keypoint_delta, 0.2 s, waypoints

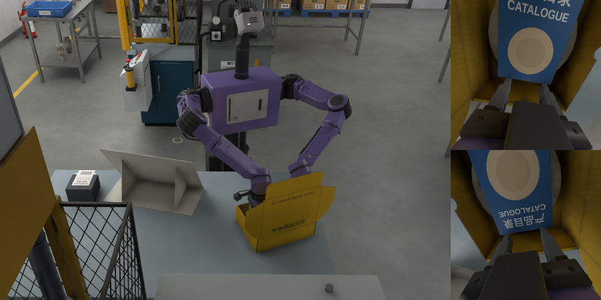R 143 1147 1181, -2 100 0, 37 1 -93, 60. L 305 1150 1248, 0 100 2, -37 -2 93, 60. Base. Camera 2047, 1 56 83, 100 -1 0

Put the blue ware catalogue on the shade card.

R501522501505501496502500504 L498522501499500495495500503 B500500500
